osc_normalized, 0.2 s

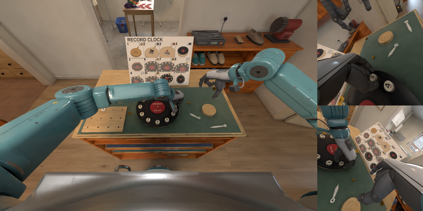R 472 -234 176, 0 0 -100, 86 51 1, 47, tips 15 5 124, 15 89 124, 6 43 74. L 470 -95 52, 1 1 -100, -67 74 0, 30, tips 15 -24 125, 24 -69 126, 7 -69 125. Base. Head 0 55. Camera 121 0 551, 57 0 -82, 0 -100 0

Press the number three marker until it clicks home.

[0.000, 0.000, 0.000, 0.000, 0.000, 0.000, 0.03, 0.000, 0.000, 0.000, 0.000, 0.000, 0.000, 0.000, 0.000, 0.000, 0.000, 0.000, 0.062, 0.000, 0.000, 0.000, 0.37, 0.000, 0.000, 0.000, 0.000, 0.000, 0.000, 0.000, 0.000, 0.000, 0.000, 0.000, 0.000, 0.000, 0.000]
